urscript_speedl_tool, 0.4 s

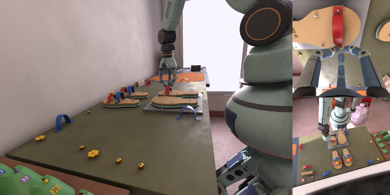R 112 185 823, 0 100 0, -65 0 76, 14, tips 0 -15 146, 13 7 146, -13 8 146. Base. Camera 254, -2 29 96, 100 8 0

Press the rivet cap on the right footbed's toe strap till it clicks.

speedl(in_tool([0.000, 0.000, 0.000, 0.00, 0.00, 0.00]), a=5)
rq_move(253)
set_thumb([0.000, 0.012, 0.000])
set_index([-0.011, -0.006, 0.000])
set_middle([0.011, -0.006, 0.000])
set_base([0.000, 0.000, 0.000])
